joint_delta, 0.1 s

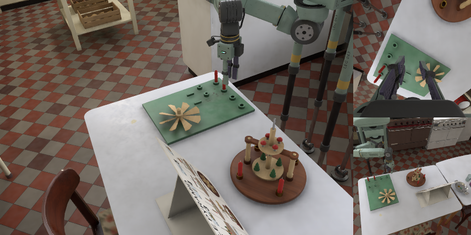R joints 56 106 -71 116 -68 99 126, 629 39 207, 1 1 -100, 88 48 2, 36. Torso joints 615. Base. Camera 1193 845 846, -30 -71 -64, -89 46 -9

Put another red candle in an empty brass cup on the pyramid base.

R591480516553504508451500 B500500500
